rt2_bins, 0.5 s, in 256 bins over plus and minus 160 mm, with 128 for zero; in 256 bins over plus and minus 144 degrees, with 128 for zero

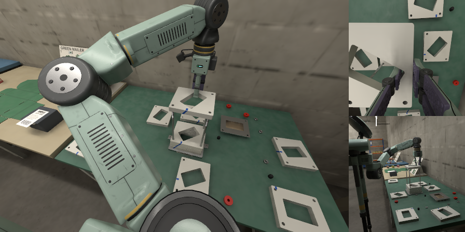R 663 55 282, 0 1 -100, 100 0 0, 20. Base. Camera 234 23 570, 67 20 -71, 28 -96 0

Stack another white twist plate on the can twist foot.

0 128 129 121 128 128 128 255 128 128 128
